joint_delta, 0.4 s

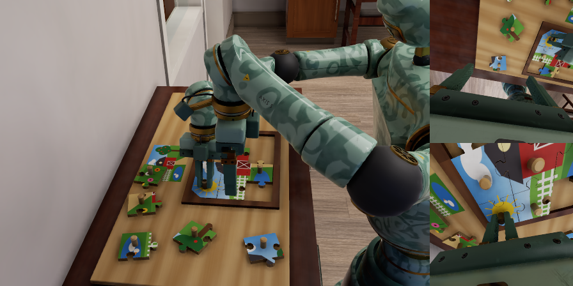R joints 100 -7 -83 51 -120 101 122, 570 104 959, 1 23 -97, -100 7 1, 13. L joints 142 50 -106 96 164 -130 92, 475 286 1151, 0 0 -100, 0 -100 0, 110. Torso joints 264. Base. Camera 399 927 1655, 14 -81 -57, -99 -14 -5

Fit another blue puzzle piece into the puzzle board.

R499501500503500499502525 L501499500499501500500460
